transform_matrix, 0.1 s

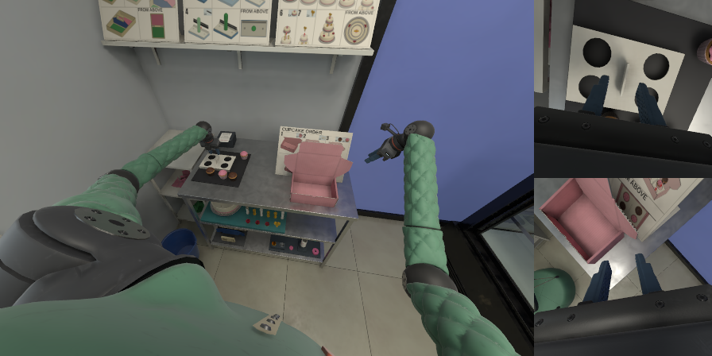R 937 -45 295, 14 48 -87, 98 -17 6, 35. L 779 806 103, 24 9 -97, 34 -94 0, 40. Base. Head 30 46. Camera 136 47 841, 60 34 -72, 50 -87 0
right matrix: 0.120 0.983 0.141 0.937 0.859 -0.174 0.481 -0.045 0.497 0.064 -0.865 0.295; gripper: 0.035
left matrix: 0.909 0.337 0.244 0.779 0.325 -0.941 0.089 0.806 0.260 -0.001 -0.966 0.103; gripper: 0.040
base: 0.000 0.000 0.000
head: 0.519 0.798

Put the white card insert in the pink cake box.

right matrix: -0.012 0.999 0.052 0.955 0.882 -0.014 0.470 -0.031 0.470 0.052 -0.881 0.290
left matrix: 0.909 0.337 0.244 0.779 0.326 -0.941 0.089 0.806 0.260 -0.001 -0.966 0.104
head: 0.517 0.799
